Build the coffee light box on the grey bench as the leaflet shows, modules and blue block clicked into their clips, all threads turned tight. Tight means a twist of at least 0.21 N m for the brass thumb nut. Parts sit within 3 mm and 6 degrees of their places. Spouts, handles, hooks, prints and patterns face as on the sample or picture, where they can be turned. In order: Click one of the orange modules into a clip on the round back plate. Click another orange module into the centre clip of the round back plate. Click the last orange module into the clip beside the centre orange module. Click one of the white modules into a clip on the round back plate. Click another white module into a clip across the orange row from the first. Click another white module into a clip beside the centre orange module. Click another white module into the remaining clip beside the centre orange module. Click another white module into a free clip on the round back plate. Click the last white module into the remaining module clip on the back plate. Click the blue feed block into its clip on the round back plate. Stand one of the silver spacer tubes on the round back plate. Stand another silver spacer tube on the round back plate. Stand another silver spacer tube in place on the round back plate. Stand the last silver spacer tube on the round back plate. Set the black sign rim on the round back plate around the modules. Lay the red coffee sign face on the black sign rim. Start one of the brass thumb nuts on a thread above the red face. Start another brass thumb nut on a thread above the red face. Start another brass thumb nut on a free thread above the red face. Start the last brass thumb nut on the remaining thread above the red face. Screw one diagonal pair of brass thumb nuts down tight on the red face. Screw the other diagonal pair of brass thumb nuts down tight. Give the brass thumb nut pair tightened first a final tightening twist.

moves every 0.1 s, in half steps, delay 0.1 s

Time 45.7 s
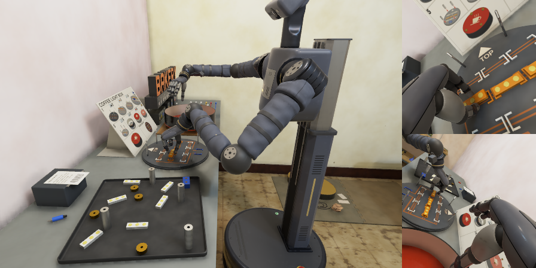C522 R469576573485590459470456415096t515488623i521606624m504606625r487607622l472604602e558545621 L468617479499600500599501487006t517469624i516441626m507455562r490457556l478458551e529587405

hold
hold
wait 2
L500502497500504500500
L500506497500508500500
L501508498
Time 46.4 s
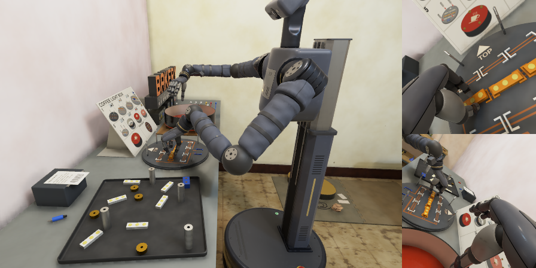C522 R469576574485590459470456415096t515488623i521606624m504606625r487607622l472604602e558545621 L468619479498600500599502486006t517469624i516441626m507455562r490457556l478458551e530587404

L501506498
L498506499t500488497
L498506499
L500504500
L500504500t500491498i501509497
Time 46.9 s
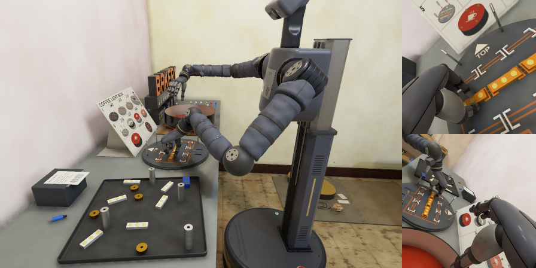C522 R469576574485590459470456415096t515488623i521606624m504606625r487607622l472604602e558545621 L468621479499600500599502484006t516469624i516441626m507455562r490457556l478458551e530588403

Lt500497499i500503499
L501502498t500501500i500499500
L501500498t500502500i500498500
Lt500503500i500497500
L500492500t501504500i500496500
L500486500t499494500i500504500m500501512r500503510l501503509
